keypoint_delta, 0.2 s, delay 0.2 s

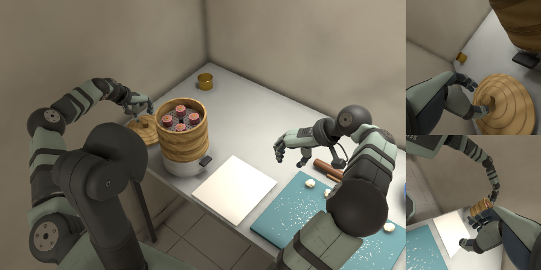R 162 760 635, -13 99 5, -92 -14 38, 34, tips 13 16 104, 18 62 106, 3 63 105, -11 63 102. L -281 937 1026, 0 100 -1, -67 -1 -74, 43, tips 12 -11 104, 20 -67 105, 5 -67 105, -8 -34 56. Base. Camera 1022, -5 72 70, 100 7 0

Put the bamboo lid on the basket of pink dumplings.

R500500500504501498496499501t500499500i500499500m500500500r500500500 L500508499502501506496501499t500498500i500502500m500502500r500500499 B500500500
